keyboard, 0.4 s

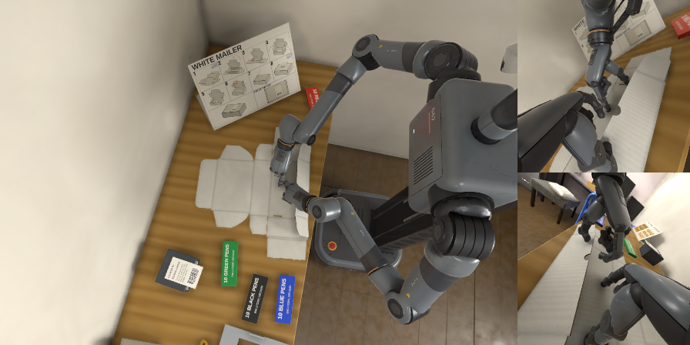R 83 1291 452, -1 100 -1, -38 -1 -92, 58, tips 16 -5 124, 28 95 127, 6 45 64, -14 43 57. L 125 1265 342, -6 100 6, 77 9 -64, 26, tips 17 -17 107, 27 -77 109, 6 -44 75, -13 -40 67. Base. Camera 1309, -1 94 33, 100 1 0

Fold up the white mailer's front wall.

R> x15 thumb 0 4 0 index 0 -4 -1 L> d6 r7 s5 k1 x1
